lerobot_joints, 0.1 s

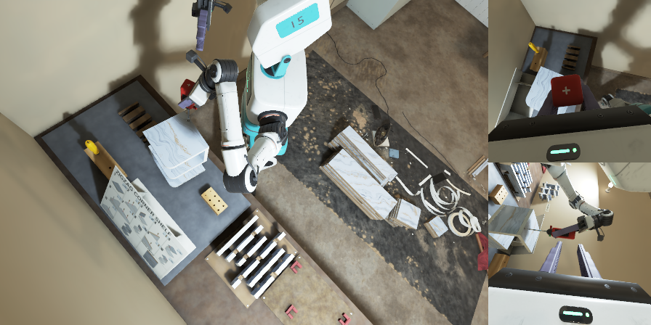R joints 141 65 -119 124 -159 -33 6, 348 -24 532, 4 100 1, 0 -1 100, 40. L joints 137 50 -81 111 -63 100 -134, 377 174 471, 42 -16 -89, -38 -92 -1, 42. Torso joints 390. Base. Camera 312 692 1317, -16 -34 -93, -98 -3 18
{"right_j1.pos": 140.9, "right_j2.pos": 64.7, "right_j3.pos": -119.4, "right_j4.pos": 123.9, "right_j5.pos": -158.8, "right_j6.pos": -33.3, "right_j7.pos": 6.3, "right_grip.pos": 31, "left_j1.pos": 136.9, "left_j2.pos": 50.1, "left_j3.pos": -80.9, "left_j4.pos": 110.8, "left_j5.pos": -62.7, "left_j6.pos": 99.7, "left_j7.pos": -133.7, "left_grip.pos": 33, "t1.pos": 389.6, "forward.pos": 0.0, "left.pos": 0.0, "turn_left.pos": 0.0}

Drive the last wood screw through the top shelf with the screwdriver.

{"right_j1.pos": 140.7, "right_j2.pos": 64.3, "right_j3.pos": -119.4, "right_j4.pos": 123.4, "right_j5.pos": -158.7, "right_j6.pos": -33.4, "right_j7.pos": 6.3, "right_grip.pos": 31, "left_j1.pos": 135.5, "left_j2.pos": 50.8, "left_j3.pos": -81.6, "left_j4.pos": 112.1, "left_j5.pos": -63.1, "left_j6.pos": 98.6, "left_j7.pos": -134.0, "left_grip.pos": 25, "t1.pos": 388.7, "forward.pos": 0.0, "left.pos": 0.0, "turn_left.pos": 0.0}
